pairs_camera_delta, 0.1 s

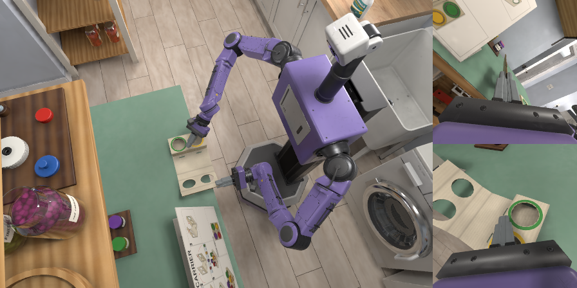R -131 3 1289, -48 80 35, -80 -57 20, 0. L 9 178 1200, -96 25 -14, -18 -89 -42, 2. Base. Camera 2039, 3 -37 -93

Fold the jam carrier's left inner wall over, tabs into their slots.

R: position x=+0 y=+1 z=+4 rotation rx=+0.5 ry=+0.4 rz=-0.1 | L: position x=-4 y=-15 z=-10 rotation rx=-0.2 ry=-0.2 rz=+0.0 grip=-2 | base forward=+0 left=+0 turn_left=+0.0
